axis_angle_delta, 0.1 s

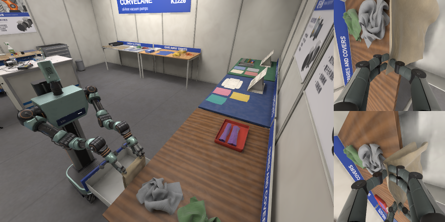R 797 -69 900, 67 11 -73, -74 17 -65, 0, tips 0 -12 145, 12 5 146, -12 5 147. L 798 79 900, 69 -8 -72, -72 -6 -69, 0, tips 0 8 144, 12 -7 147, -12 -10 147. Base. Camera 1349 -382 1716, -48 69 -55, 83 56 -2

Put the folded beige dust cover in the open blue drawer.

right position: -0.1 0.0 0.1; rotation: 0.58 -0.39 -0.72 0.1; thumb: 0.0 2.6 -1.5; index: 0.0 -1.9 -1.1; middle: 0.0 -2.1 -1.1
left position: -0.1 0.0 0.2; rotation: 0.16 -0.98 0.11 0.1; thumb: 0.0 -2.3 -1.4; index: 0.0 2.2 -1.1; middle: 0.0 2.0 -1.0
base: 0.2 0.0 0.0
